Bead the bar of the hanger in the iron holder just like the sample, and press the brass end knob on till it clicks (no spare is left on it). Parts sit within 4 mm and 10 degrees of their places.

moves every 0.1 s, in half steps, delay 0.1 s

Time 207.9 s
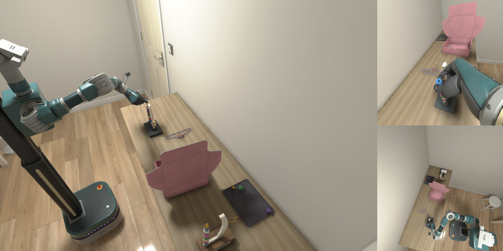C541 R417691543562571533547500412005t516532624i516559626m507545563r490543556l478542551e384623478

R498508499
hold
hold
hold
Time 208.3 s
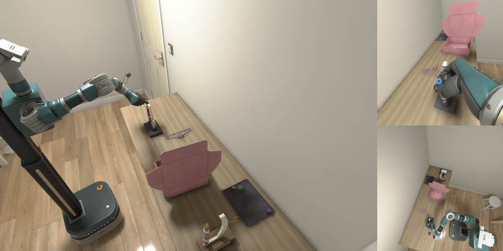C541 R418692543563571533547500412005t516532624i516559626m507545563r490543556l478542551e384623478

R496510501
R496520501t499512496
R496526501
R496522501
R496514501
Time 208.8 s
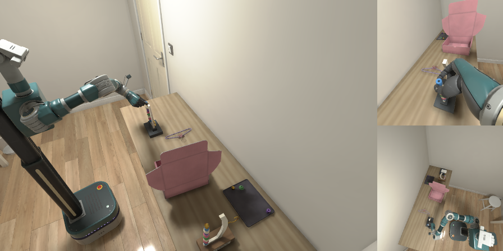C541 R417696543563571533547500412005t514532624i516559626m507545563r490543556l478542551e384626479

Rt502512497
hold
hold
R496500501t501506498i501494498
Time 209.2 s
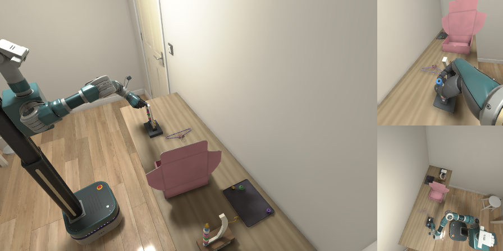C541 R417697543563571533547500412005t514532624i516559626m507545563r490543556l478542551e384627479

R497502501t499500500i500499500
Rt500499500i500501500
R498500499t500498500i500501500
Rt500498500i500502500
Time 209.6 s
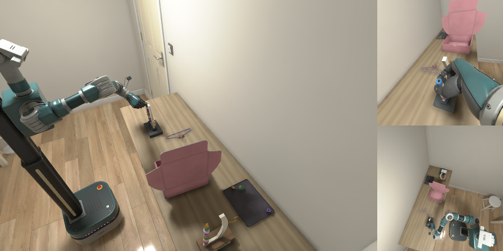C541 R417698543562571533547500412007t514531624i515561626m507545563r490543556l478542551e384627479

Rt500497500i500502500
Rt500495500i499507499m500499504r500499504l500499503
R496498501t501497500i499505499
R479494492t501499500m500499508r500498507l501498506
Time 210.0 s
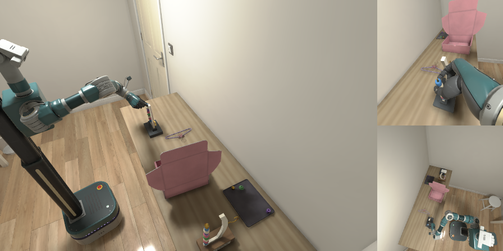C541 R417698543562571533547500412012t513527624i515564626m507545563r490543556l478541551e384627479

R460488481i500501500m500500505l501499503
R456480475m499500504r500500504
R466474477m499500502r500500502l500500502
R479462482t501500500m500500502r500500502
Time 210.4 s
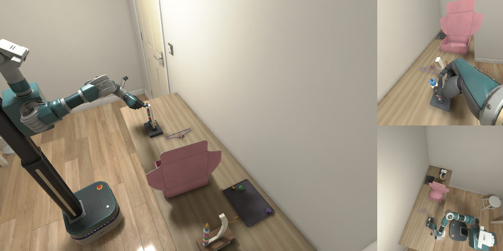C541 R412696540562570534547500412014t514526624i515568625m507544570r490541563l479540556e384624477

R490446481m500500502
R502428482m500500502r500500502l500500502
R512412479m500500502
R520400480l501500501
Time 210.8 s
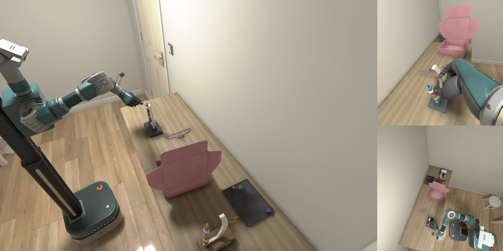C541 R410686536563570534547500412014t515526624i515568625m506543573r490541565l478539558e385618472

R524394481l501500501
R528394482r500499500
R529394485
R529394485500500500500
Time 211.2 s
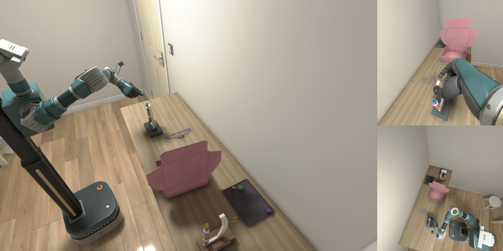C541 R415666532562571534548500412014t515526624i515568625m506543574r490541566l479539560e384607463

R528394487
R526402488
R524414494
R513444498
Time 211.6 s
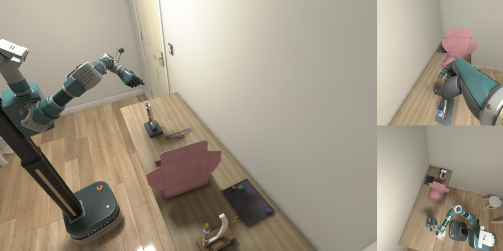C541 R421645529562571534548500412014t515526624i515568625m506543574r490540566l479539560e382599455

R504474499
hold
hold
hold
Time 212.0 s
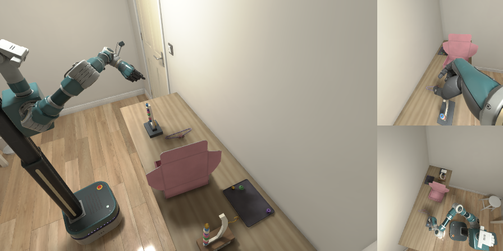C541 R424638529562571534548500412014t515526624i515568625m506543574r490540566l479539560e381597454

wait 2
B500498500
B501493499
R497500501 B502487497
B502480496
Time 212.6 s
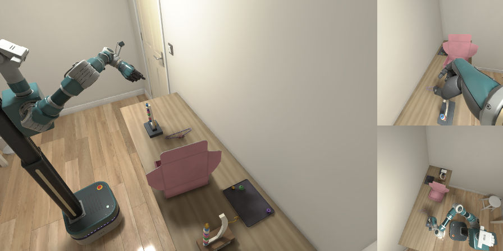C541 R424638528563570534548500412014t515526624i515568625m506543574r490540566l479539560e382597452

B503475495
B504469494
B504464493
B504459492
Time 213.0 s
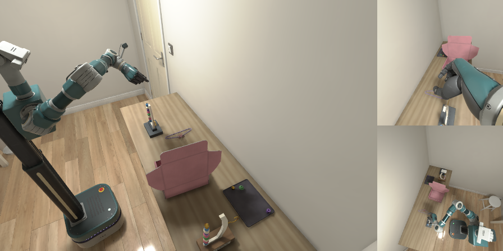C541 R431638519563571533546500411014t515526624i515568625m506543574r490540566l479539560e388597445

B505455491
B506451490
B506447490
B506444490
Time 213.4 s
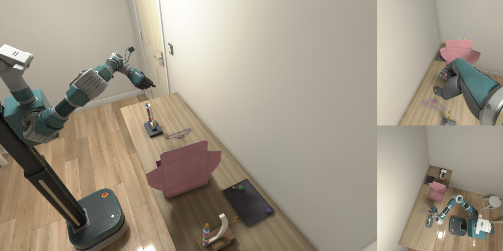C541 R444638502564570531544500410014t515526624i515568625m506543574r490540566l479539560e399597429

B507441489
B507439488
B507438487
B507437488
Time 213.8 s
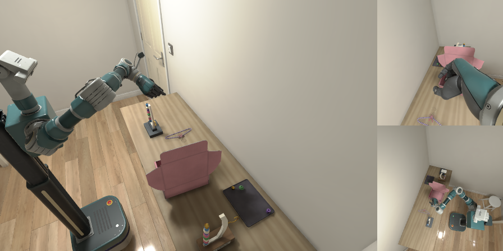C541 R461638480565571529542500409014t515526624i515568625m506543574r490540566l479539560e413597408

B507437488
B507437488
B507439488
B507441488
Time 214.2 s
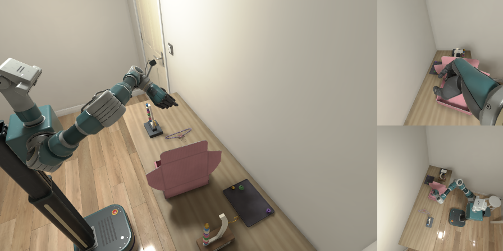C541 R478638454565571527538500408014t515526624i515568625m506543574r490540566l479539560e428597385

B506443489
B506445489
B505449490
B505453491
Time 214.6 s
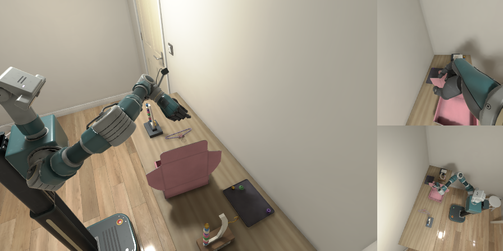C541 R493638431566571525535500407014t515526624i515568625m506543574r490540566l479539560e441597363

B505457492
B505461493
B504467493
B503473495
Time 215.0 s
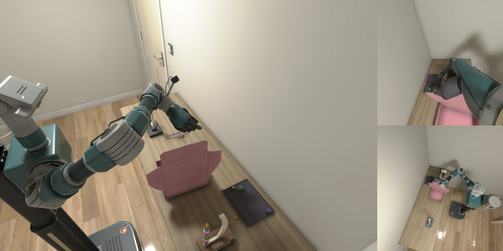C541 R504638412567571524533500406014t515526624i515568625m506543574r490540566l479539560e450597345

B503478496
B502484497
B501490498
hold
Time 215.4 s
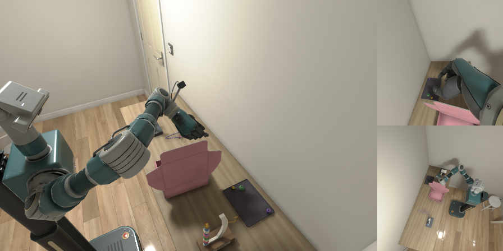C541 R510638402567571523532500405014t515526624i515568625m506543574r490540566l479539560e455597336

hold
hold
hold
hold
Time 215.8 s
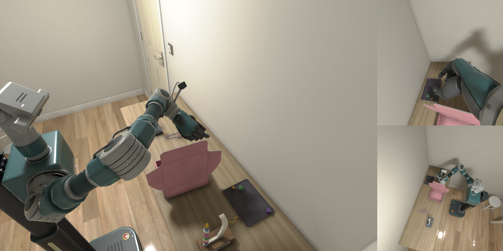C541 R510638401567571523532500405014t515526624i515568625m506543574r490540566l479539560e456597335

hold
hold
R496498501
hold
hold
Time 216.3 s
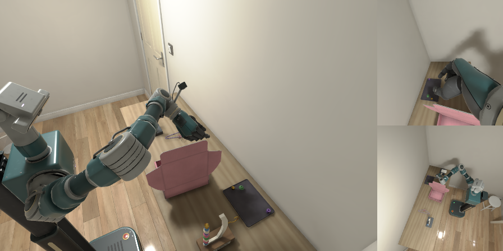C541 R511638401567571523532500405014t515526624i515568625m506543574r490540566l479539560e456597335

R510524488500498500500
R527550474500496500500
R544576461498486500500
R549582456498476502500
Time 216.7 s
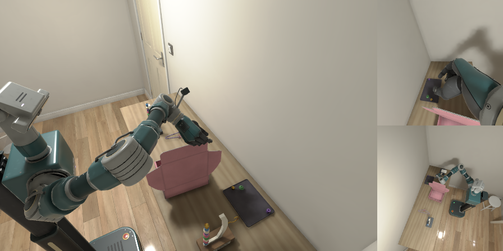C541 R514644398567571524534500406014t515526624i515568625m506543574r490540566l479539560e457599332

R549586454498472502500
R547582456500472502500
R541578465500474502500
R536572472498476502500
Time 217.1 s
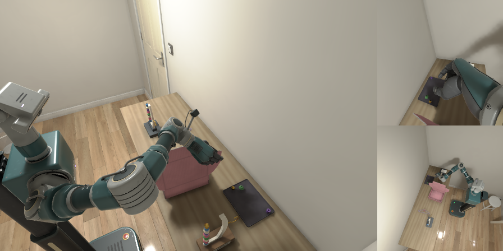C541 R525661389560572535551500414014t515526624i515568625m506543574r490540566l479539560e461608320

R532572481498478500500
R531572487498478500500
R528574491500480502500
R527574495500480502500e512554480
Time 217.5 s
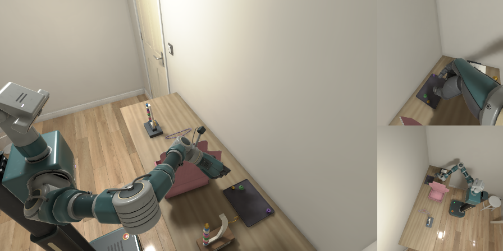C541 R532676386554573543563499423014t515526624i515568625m506543574r490540566l479539560e464616312

R526578503498478500500e513558486
R525580507498478500500
R522580514498476500500
R521584520500476502500
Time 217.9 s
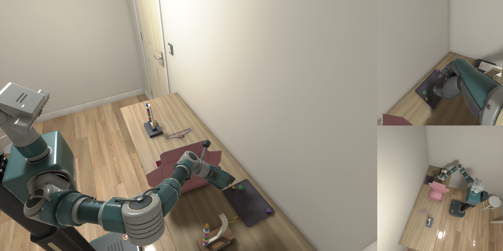C541 R538694387545574551575499434014t515526624i515568625m506543574r490540566l479539560e466628310

R519590528500474502500
R520596534498472502500
R519600538498470500500
R519602542498470500500
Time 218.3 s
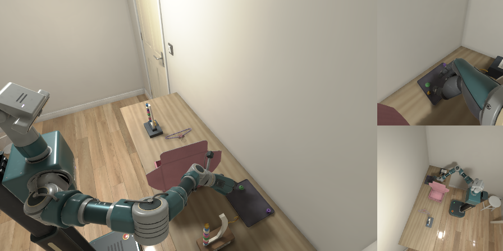C541 R541711393535575556585499448014t515526624i515568625m506543574r490540566l479539560e468636313

R521602540500472502500e506578544
R521598538500474502500
R519582532500482500500
R513562527
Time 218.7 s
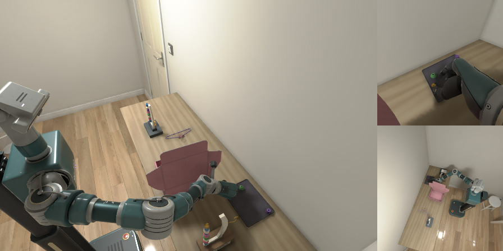C541 R546731400523576561594500465014t515526624i515568625m506543574r490540566l479539560e470650321

R507532518
hold
hold
hold
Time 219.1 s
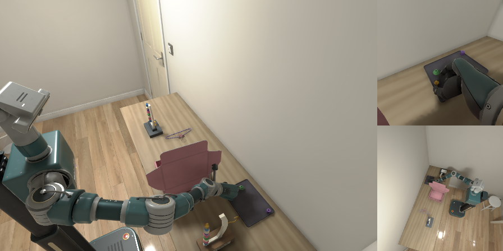C541 R547738403522575562594500467014t515526624i515568625m506543574r490540566l479539560e469658327

hold
R509510508
R518524513
R516534513
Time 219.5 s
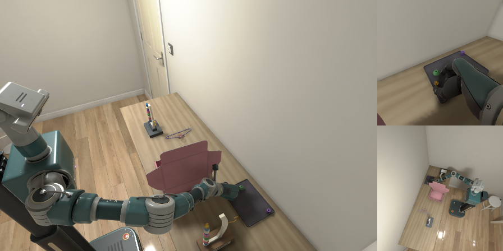C541 R549739404522575562594500466014t515526624i515568625m506543574r490540566l479539560e469658328

R509534508t500502500i500498500
R502524502t500504500i501492500
R500512502t500504500i500495500
Rt499504500i500495500
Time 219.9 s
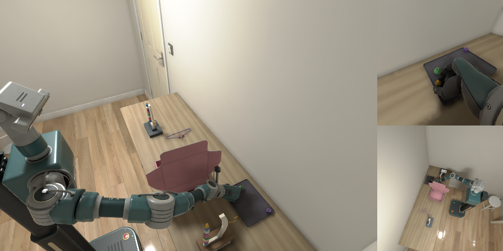C541 R551745405522575562594500466010t516528624i516564625m506543574r490540566l479539560e468664334

Rt498504500i500496500
Rt498504500
Rt498505500
Rt498504499i500496499
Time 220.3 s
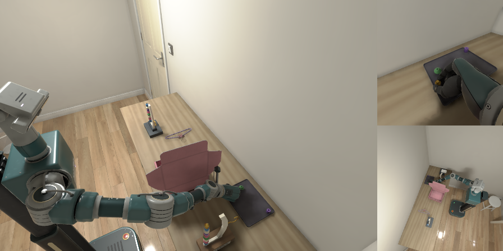C541 R551745406522575562594500466006t517530625i516560626m506543574r490540566l479539560e468665334

R498502500t499510497i502490497m500500498r500501498l500500498
R498498500t500516494i503484494m500500497r500500497
R496492499t500517494i503484494m500500497r500500497l501500497
R498486500t500518494i503483493m500500497r500500497
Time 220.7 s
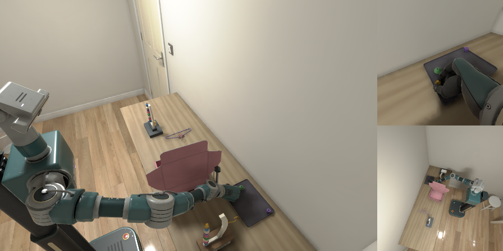C541 R551745406522575562594500466004t517532624i516559625m506544572r490540564l479539558e468665334

R496476501t500512497i502488496m500500497r500500497l501500497
R496470501t500507498i501492497m500500497r500500497
R496472499i500492498m500500497r500500497l500500498
R498482500t500508498m500500497r500500497l500500498
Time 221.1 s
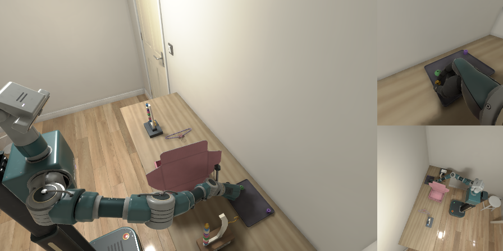C541 R551740406522575562594500466005t516531624i517559625m507544568r490540561l479539555e469662333

Rm500500497l500500498
hold
Rt501508498m500501498r500501499l500501499
R496494499
R494476497
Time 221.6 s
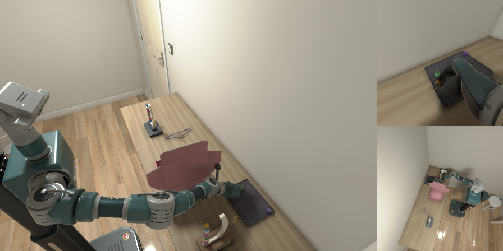C541 R551739405522575562594500466005t516531624i516559626m507544565r491540558l479540553e469660332

R493452493500502500500i501493498r499502500l500501500
R487424483500508500500e506456456
R477408471500516500500m500500501e504444444
R472398462500520500500
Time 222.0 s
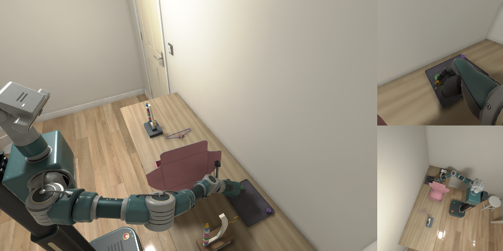C541 R550731404524575561593500464006t516531624i516559626m507545564r490542558l478541552e470655327

R471394458500522500500t502510498i502491497m500500499r500501499l500500499
R469394456500524502500t502511497i502490496
R469392458500524502500t502512497i502488496r500501498
R471396460500522502500t501513496
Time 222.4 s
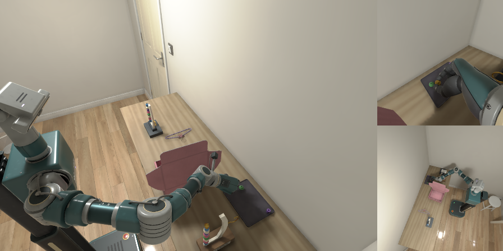C541 R545711395533575557587500451005t517532625i516559626m507545564r490543557l478541552e469642315

R472404464500520500500t501517494i502484494e486448465
R471414470500520500500e487454473
R469422478500518500500t502515495m500500499e487460479
R468426484500516500500i503484494l500501499e488462486
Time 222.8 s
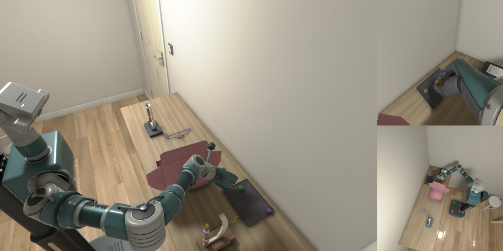C541 R540692387540575552579500439004t517533624i516559626m507545563r490543556l478541551e466631307

R468428488500516500500e490466490
R462430495500516500500
R459430501500516502500t500516495
R456432508500514502500
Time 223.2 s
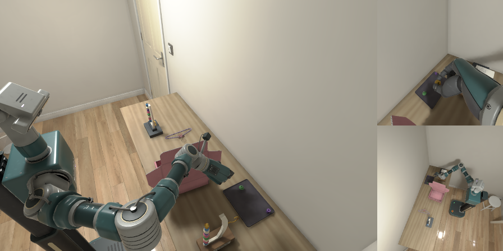C541 R534677384546575547572500430004t518532624i516559626m507545563r490543556l478542551e464624304

R453434514498516500500
R450436519500516500500
R447438523500516500500
R444438530500516500500
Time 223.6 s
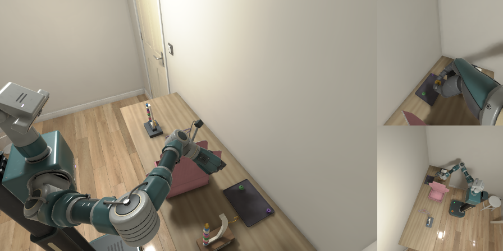C541 R525665386550576542564500423004t517532624i516559626m507545563r490543556l478542551e463618307

R436438537500518500500e490446553
R429434546500520500500e488440567
R421430553500522500500e482440576
R416428558500524500500e470430584
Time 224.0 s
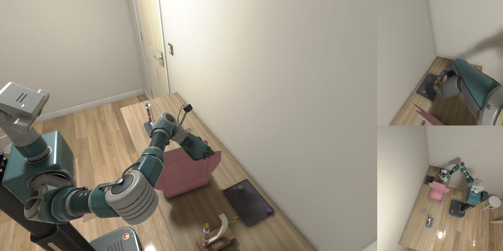C541 R514652392555575536554500416004t517532624i516559626m507545563r490543556l478542551e461608316

R416428558500524500500e449412590
R417426556500524500500t501515495e430402593
R417428554500522502500e419408589
R424432549500516500500e424428574
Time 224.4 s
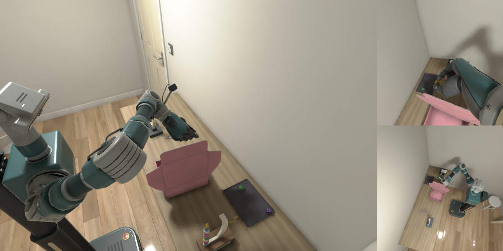C541 R498638402560575526539500408004t517532624i516559626m507545563r490543556l478542551e452591333

R438444541500510500500e444456553
R461468525t501511497i501489496
Rt501506498i501493497
R498498502m500500501l501499501
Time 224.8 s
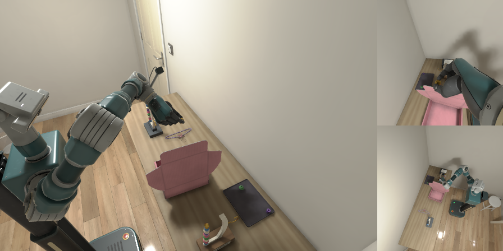C541 R485628410562576521531500405004t517532624i516559626m507545562r490543556l478542550e440581345

Rt501507498r500500501
Ri501492498
B500502500
B499507501
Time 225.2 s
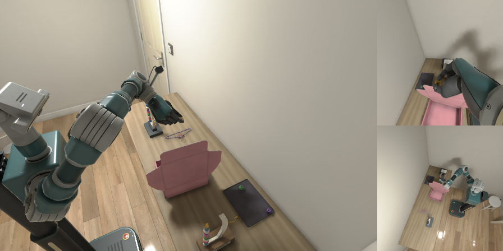C541 R486627410562576521532500405005t518532624i516559625m507545563r490543557l478541551e440581345

B498515503
B497523505
B496532507
B494539508
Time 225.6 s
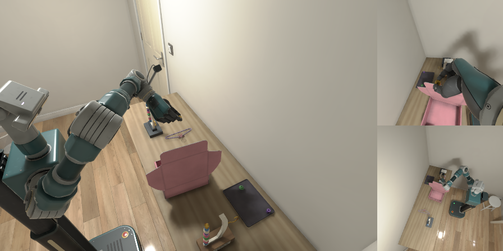C541 R483627415562576521532500405005t518532624i516559626m507545563r490543557l478541551e437581350

B493547509
B493552510
B492558512
B491562513
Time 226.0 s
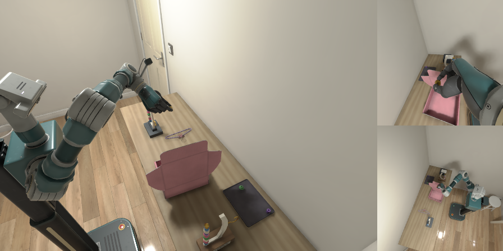C541 R471627433561576523535500406005t518532624i516559626m507545563r490543557l478541551e427581367

B490566514
B490569514
B490571514
B490573514
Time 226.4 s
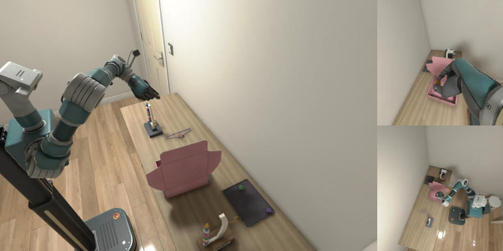C541 R454628459560576525538500408005t518532624i516559626m507545563r490543557l478541551e412581391

B490573515
B490572515
B490570514
B490568513
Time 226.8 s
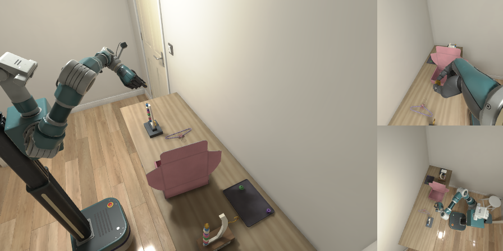C541 R433628488559576527542500409005t518532624i516559626m507545563r490543557l478541551e395581417

B490564513
B491559512
B492554511
B494548509
